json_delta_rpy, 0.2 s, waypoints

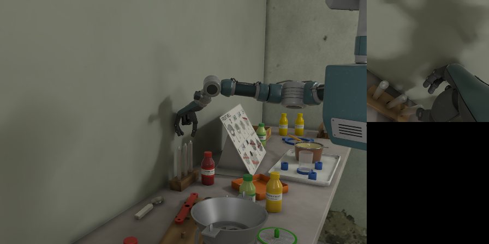R 701 106 200, 0 0 -100, 90 43 0, 38, tips 15 18 125, 23 75 126, 7 69 125, -10 40 66, -22 40 59. Base. Camera -404 1024 540, 76 -62 -20, -63 -77 -1

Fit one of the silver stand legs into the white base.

{"arm": {"position": {"x": 3.7, "y": -0.8, "z": 0.7}, "rotation": {"roll": 0.0, "pitch": 0.1, "yaw": 0.3}, "grip": 0.43, "thumb": {"thumb_x": 0.2, "thumb_y": -0.2, "thumb_z": -0.1}, "index": {"index_x": 0.1, "index_y": -0.3, "index_z": -0.3}, "middle": {"middle_x": 0.0, "middle_y": 9.0, "middle_z": 1.0}, "ring": {"ring_x": -0.1, "ring_y": -0.2, "ring_z": -0.3}, "little": {"little_x": 0.5, "little_y": -0.2, "little_z": -0.2}}, "base": {"forward": 0.3, "left": 0.5, "turn_left": 0.0}}
